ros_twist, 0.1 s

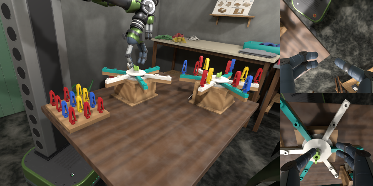R 401 116 141, 7 6 -100, 20 98 7, 50, tips 0 -35 145, 12 32 146, -12 33 146. L 303 441 206, 0 0 -100, -47 88 0, 37, tips 0 28 130, 12 -27 131, -12 -26 131. Base. Camera 770 -590 354, -40 82 -42, 89 46 5

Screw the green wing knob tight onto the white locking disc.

right_twist: {linear: {x: 0.040, y: 0.042, z: -0.004}, angular: {x: -0.05, y: -0.01, z: 0.25}}
right_gripper: {position: 0.048}
right_thumb: {thumb_x: 0.000, thumb_y: 0.000, thumb_z: 0.000}
right_index: {index_x: 0.000, index_y: 0.000, index_z: 0.000}
right_middle: {middle_x: 0.000, middle_y: 0.000, middle_z: 0.000}
left_twist: {linear: {x: 0.000, y: 0.000, z: 0.000}, angular: {x: 0.00, y: 0.00, z: 0.00}}
left_gripper: {position: 0.038}
left_thumb: {thumb_x: 0.000, thumb_y: 0.000, thumb_z: 0.000}
left_index: {index_x: 0.000, index_y: 0.000, index_z: 0.000}
left_middle: {middle_x: 0.000, middle_y: 0.000, middle_z: 0.000}
cmd_vel: {linear: {x: 0.000, y: 0.000}, angular: {z: 0.00}}
